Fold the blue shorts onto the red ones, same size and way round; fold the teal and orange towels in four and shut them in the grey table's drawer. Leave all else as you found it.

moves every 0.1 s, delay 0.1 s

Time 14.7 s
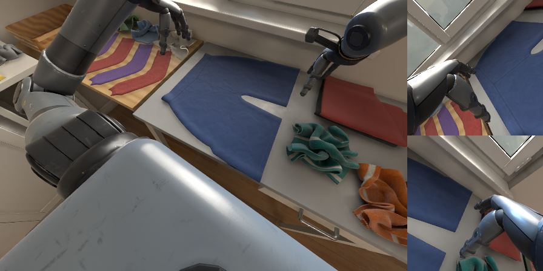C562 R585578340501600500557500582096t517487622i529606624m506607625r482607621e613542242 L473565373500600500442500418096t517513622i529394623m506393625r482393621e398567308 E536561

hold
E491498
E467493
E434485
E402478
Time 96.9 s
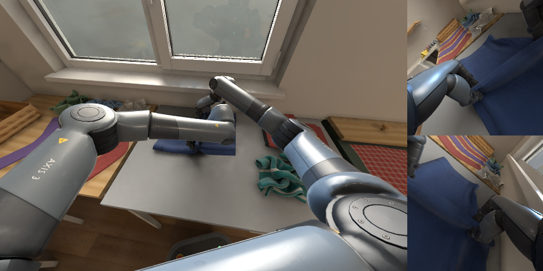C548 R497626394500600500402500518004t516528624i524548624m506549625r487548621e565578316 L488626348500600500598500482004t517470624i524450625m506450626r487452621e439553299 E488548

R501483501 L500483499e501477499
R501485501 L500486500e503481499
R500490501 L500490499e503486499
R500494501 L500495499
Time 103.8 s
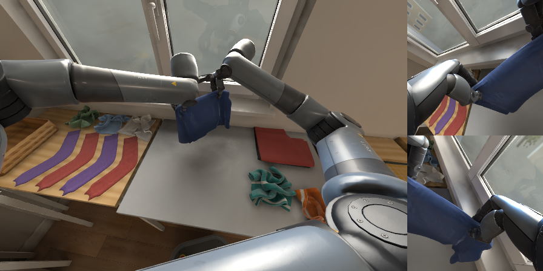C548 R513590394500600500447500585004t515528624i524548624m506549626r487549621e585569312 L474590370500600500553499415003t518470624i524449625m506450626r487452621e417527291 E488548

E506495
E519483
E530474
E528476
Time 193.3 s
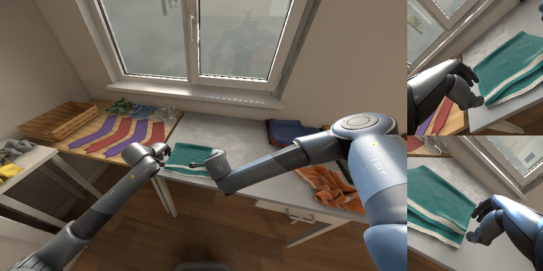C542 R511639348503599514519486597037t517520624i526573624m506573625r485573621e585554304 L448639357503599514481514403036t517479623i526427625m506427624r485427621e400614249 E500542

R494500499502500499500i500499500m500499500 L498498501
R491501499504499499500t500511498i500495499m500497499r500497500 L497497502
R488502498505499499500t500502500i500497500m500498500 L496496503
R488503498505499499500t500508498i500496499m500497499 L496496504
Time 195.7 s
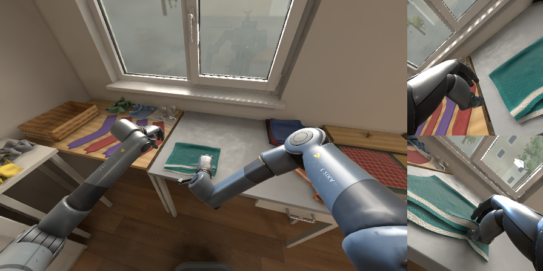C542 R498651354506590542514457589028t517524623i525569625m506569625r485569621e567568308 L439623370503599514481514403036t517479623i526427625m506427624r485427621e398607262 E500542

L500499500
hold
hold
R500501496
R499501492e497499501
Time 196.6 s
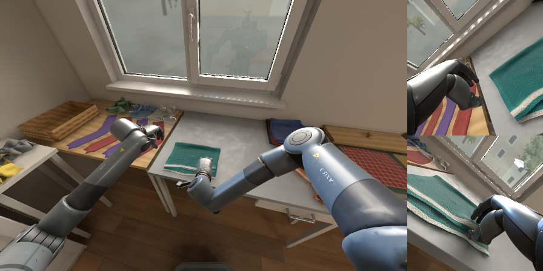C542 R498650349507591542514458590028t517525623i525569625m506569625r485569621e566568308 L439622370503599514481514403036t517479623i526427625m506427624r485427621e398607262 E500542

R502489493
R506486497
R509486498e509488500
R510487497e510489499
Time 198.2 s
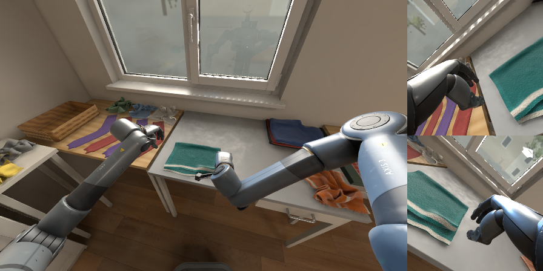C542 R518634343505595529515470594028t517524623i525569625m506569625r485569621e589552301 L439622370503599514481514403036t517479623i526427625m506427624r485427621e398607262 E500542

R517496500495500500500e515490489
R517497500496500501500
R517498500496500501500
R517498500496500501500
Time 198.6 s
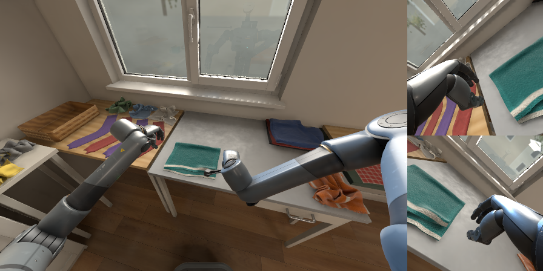C542 R525633343504597523515477596028t517524623i525569625m506569625r485569621e596547297 L439623370503599514481514403036t517479623i526427625m506427624r485427621e398607262 E500542

R515498500497500500500
R514499500497501500500
R511499501
R507500501499500500500
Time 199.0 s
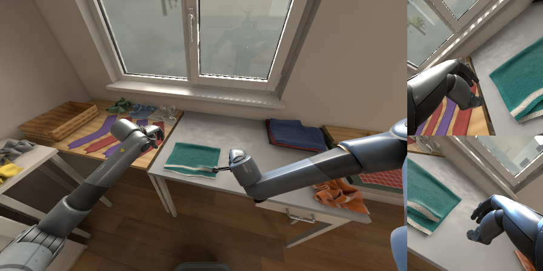C542 R532633343503598518516482597028t517524623i525569625m506569625r485569621e602545292 L439623370503599514481514403036t517479623i526427625m506427624r485427621e398607262 E500542

R504500500
hold
hold
hold
Re504509497
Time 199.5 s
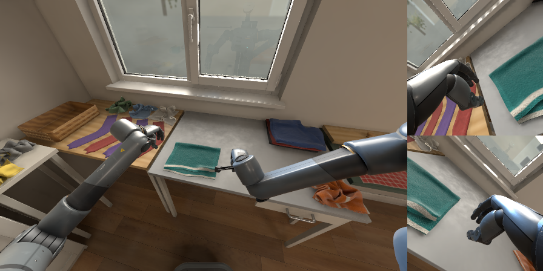C542 R533633343503598517515482597028t517524623i525569625m506569625r485569621e603544290 L439623370503599514481514403036t517479623i526427625m506427624r485427621e398607262 E500542

Re511521492
R500500500e513530489
Re512530488 Le497497500
R500501499499500501500e510531487
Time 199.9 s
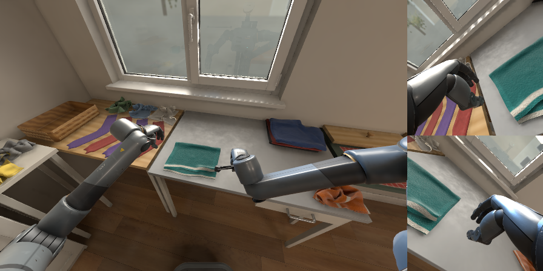C542 R533632343503598517515482597028t517524623i525569625m506569625r485569621e607552287 L439622370503599514481514403036t517479623i526427625m506427624r485427621e398607262 E500542

Re508530487
Re506530487
Re504531487
Re503532486
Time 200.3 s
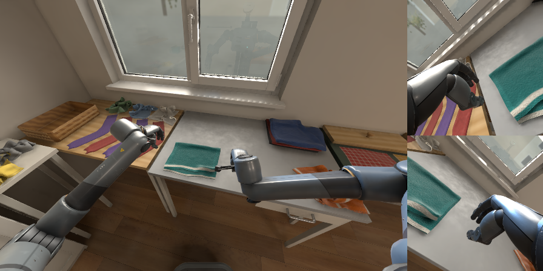C542 R533633343503599517516483597028t517524623i525569625m506569625r485569621e611565282 L439623370503599514481514403036t517479623i526427625m506427624r485427621e397606262 E500542

Re501533485
Re499533484
Re496535483
R499500499e494536482
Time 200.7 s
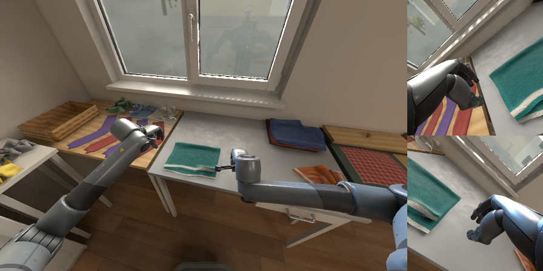C542 R533632343503599517515483597028t517524623i525569625m506569625r485569621e611579275 L439622370503599514481514403036t517479623i526427625m506427624r485427621e397606262 E500542

Re491536481
Re488537480
Re485537480
Re481537479
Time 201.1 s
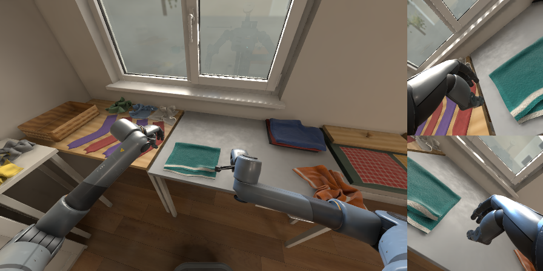C542 R533632343503599517515483597028t517524623i525569625m506569625r485569621e608595267 L439623370503599514481514403036t517479623i526427625m506427624r485427621e397606262 E500542

Re478535478
R499501500e474534477
Re470533477
Re467530477
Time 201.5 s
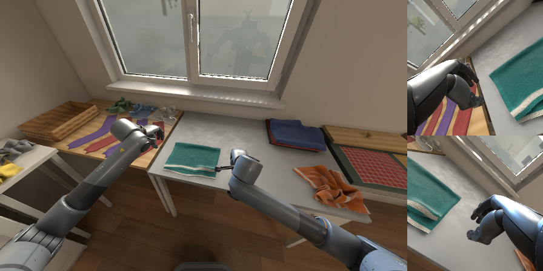C542 R533633343503599517516483597028t517524623i525569625m506569625r485569621e598611257 L439622370503599514481514403036t517479623i526427625m506427624r485427621e397606262 E500542

Re465527478
Re462524478
R499500499e458522479
R499500499500500500500e456518480
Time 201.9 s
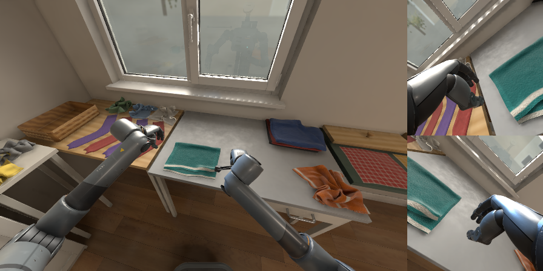C542 R533633343503598517516483597028t517524623i525569625m506569625r485569621e582623247 L439623370503599514481514403036t517479623i526427625m506427624r485427621e397606262 E500542

R502498499t500497500i500503500m500503500r500503500e463512484 L503499500500501500500t500502500i500498500m500498500r500498500
R508495498500500500500e482504491 L510497500500503500500
R515491496499501500500 L520496501499505500500r500498500
R522486494 L531494501499507501500
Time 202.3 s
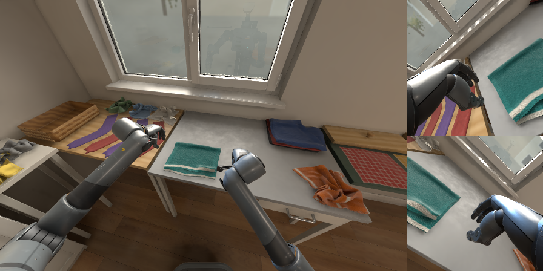C542 R536631342503599516516483597033t517522623i526571625m506571625r485572621e569628240 L442622370503599513479514403039t517481623i526425625m506425624r485425621e398606263 E500542

R527483493498502501500 L537493501499508501500
R529482493498502501500 L538491501499509500500
R529482493498502500500 L538491501499510500500
R528482493498502500500 L538492501499509500500
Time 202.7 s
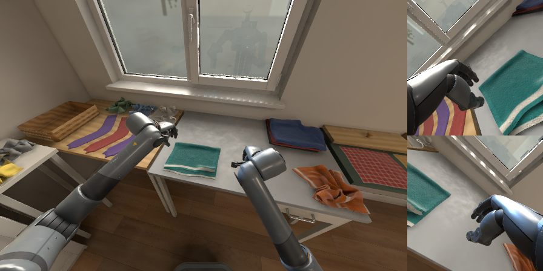C542 R547624339502599514519486597034t517521623i526572625m506572625r485572621e571628239 L458619370504599511466512407039t517481623i526425625m506425624r485425621e402605270 E500542

R528482493498502500500 L538492501499509501500
R529482493497502500500 L538492501499509501500
R528483493498502501500 L537492501499509500500
R525484493498502501500 L533493501499509500500
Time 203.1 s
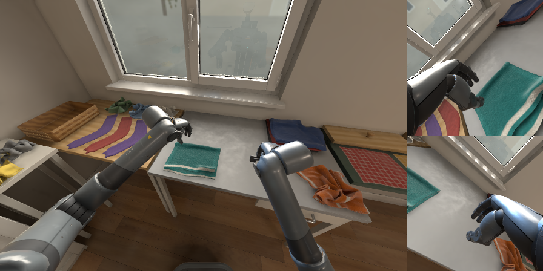C542 R558617336502599511521489597034t517521623i526572625m506572625r485572621e574627240 L473616371504600509455510411039t517481623i526425625m506425624r485425621e409603279 E500542

R521486494 L529493500499507500500
R516489496499501499500 L521495501500505500500
R511493497499501500500 L514497500500504500500
L506498500
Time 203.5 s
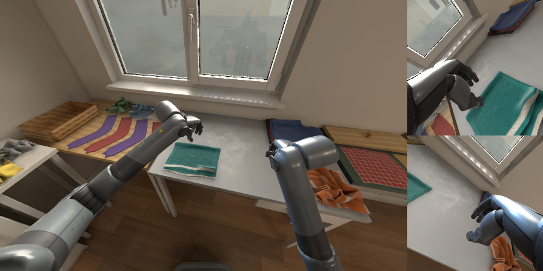C542 R568610333502600509523491597034t517521623i526572625m506572625r485572621e576626242 L486613372504600507445508417039t517481623i526425625m506425624r485425621e415601286 E500542

hold
L500500500
R500500500
B501500498
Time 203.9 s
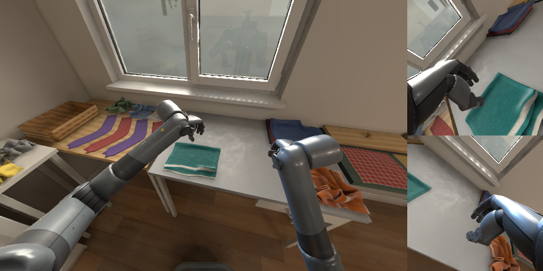C542 R569610333502600508524492597034t517521623i526572625m506572625r485572621e576626243 L487613372505600507444508418039t517481623i526425625m506425624r485425621e416601287 E500542

B503500491
B507500479
B512500466
R502501500 L502501501 B516499455
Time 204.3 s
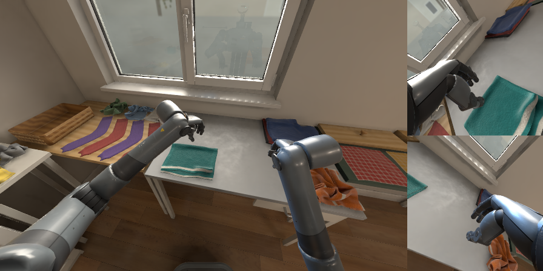C542 R569610333502600508524491597034t517521623i526572625m506572625r485572621e576626244 L488612372505600507444509418039t517481623i526425625m506425624r485425621e416601285 E500542

B519499446
L502500501 B521499438
B524498433
B526498427
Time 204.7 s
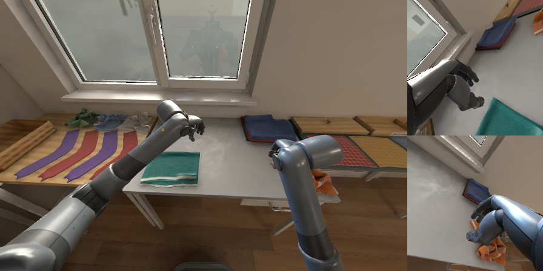C542 R569610333502600508524492597034t517521623i526572625m506572625r485572621e575626243 L488613372505600507444509418039t517481623i526425625m506425624r485425621e415601283 E500542

R501500501500501500500 B527498425
L501500500 B527498425
R501500499 B527498425
B526498429
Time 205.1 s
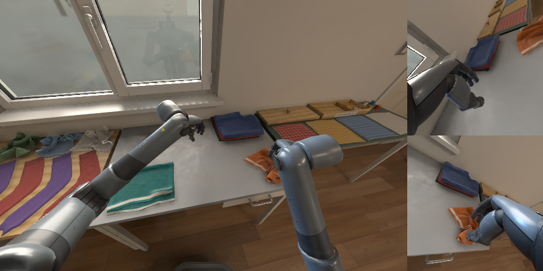C543 R569610333502600508525492597034t517521623i526572625m506572625r485572621e575626243 L488613372505600507444508418039t517481623i526425625m506425624r485425621e415601282 E500542

B524498434
B521498440
B518499449
R499499499 L499499499 B515499459
